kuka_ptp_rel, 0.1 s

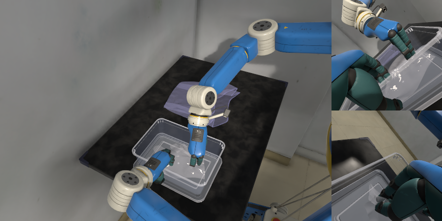R joints 77 24 -85 84 105 -44 -41, 472 140 56, 0 0 -100, -24 97 0, 0, tips 15 33 123, 21 45 124, 4 43 123. L joints 27 44 -15 78 106 -84 -80, 547 223 70, 1 -39 -92, -1 92 -39, 42, tips 15 -18 125, 21 -75 126, 4 -75 125. Torso joints 596. Base. Camera 329 604 727, 36 -65 -67, -89 -46 -2

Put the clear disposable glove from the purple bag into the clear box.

R: PTP_REL {A1 -0.09, A2 0.03, A3 -0.06, A4 0.07, A5 -0.09, A6 0.09, A7 0.02}
L: GRIP(41.3)
